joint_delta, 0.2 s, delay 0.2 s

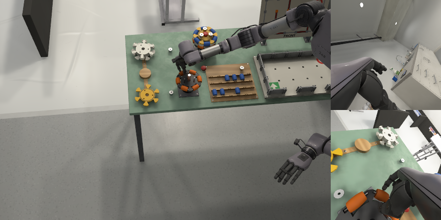R joints 16 35 57 19 -81 83, 406 -605 900, 0 40 -92, -18 -90 -40, 18, tips 15 23 124, 22 70 126, 5 43 70, -12 42 61, -27 39 55. L joints -18 8 125 158 25 -167, 484 216 1096, 72 25 -65, -69 13 -71, 96, tips 15 12 123, 26 -105 124, 5 -106 125, -16 -106 122, -40 -102 103. Torso joints 632. Base. Camera 1224 351 2556, -30 -41 -86, -82 57 1

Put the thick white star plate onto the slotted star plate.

R423486709311391607516t500488501i501512500m500501504r500499504l500499504 L501499499500500499500 B500500500
